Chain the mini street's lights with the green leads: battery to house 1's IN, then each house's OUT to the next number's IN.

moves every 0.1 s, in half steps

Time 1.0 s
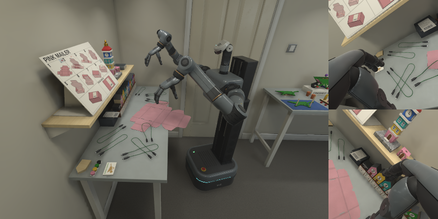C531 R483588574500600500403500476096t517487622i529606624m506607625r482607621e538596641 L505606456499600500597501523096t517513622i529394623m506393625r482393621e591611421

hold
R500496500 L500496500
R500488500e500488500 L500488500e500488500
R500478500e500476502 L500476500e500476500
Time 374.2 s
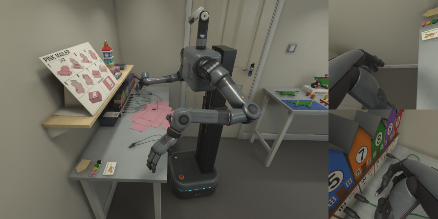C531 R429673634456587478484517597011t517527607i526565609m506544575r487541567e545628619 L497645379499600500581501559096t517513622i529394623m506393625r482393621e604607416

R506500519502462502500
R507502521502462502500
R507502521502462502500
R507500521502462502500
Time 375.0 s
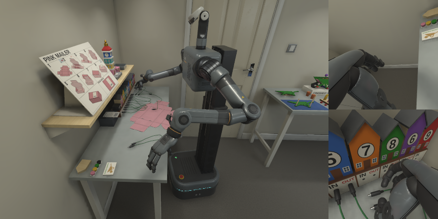C531 R432674641472587460434512574011t517527607i526565609m506544575r487541567e552613634 L497645379499600500581501559096t517513622i529394623m506393625r482393621e604607416

R504500518502462502500
R504500518500462502500
R504500518500462502500
R506500519502462502500
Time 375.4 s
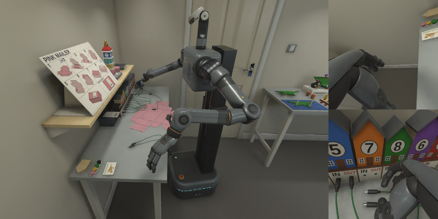C531 R434674644481587455417510555011t517527607i526565609m506544575r487541567e548601641 L497645379499600500581501559096t517513622i529394623m506393625r482393621e604607416

R506500519502462502500
R506502517500462502500
R504504514498464502500
R503510510500470502500
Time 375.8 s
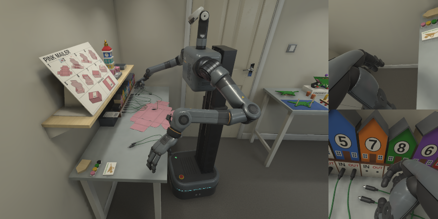C531 R435675649493588452405508529011t517527607i526565609m506544575r487541567e542597642 L497645379499600500581501559096t517513622i529394623m506393625r482393621e604607416

R505516505500478502500
R502516502500488500500
R502514500500494500500
R500508500
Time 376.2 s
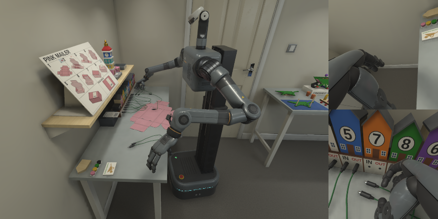C531 R436678649496588452402507521011t517527607i526565609m506544575r487541567e539601640 L497645379499600500581501559096t517513622i529394623m506393625r482393621e604607416

R500504500
hold
hold
R502508498
R499516494
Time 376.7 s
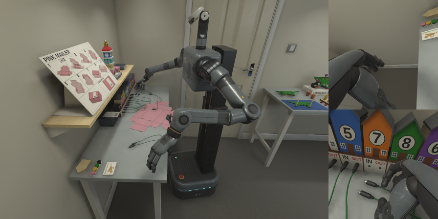C531 R436679649496588452402507521011t517527607i526565609m506544575r487541567e539602640 L497645379499600500581501559096t517513622i529394623m506393625r482393621e604607416

R499526490
R497532490
R497532490500498500500
R499526494
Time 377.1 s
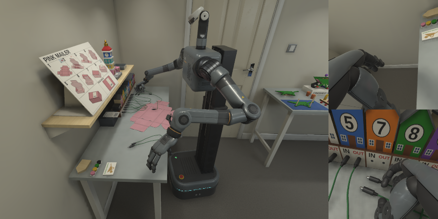C531 R435685647496588452402507520011t517527607i526565609m506544575r487541567e537606638 L497645379499600499581501559096t517513622i529394623m506393625r482393621e604607416

R499522496
R502518500
R500512500
R500508500
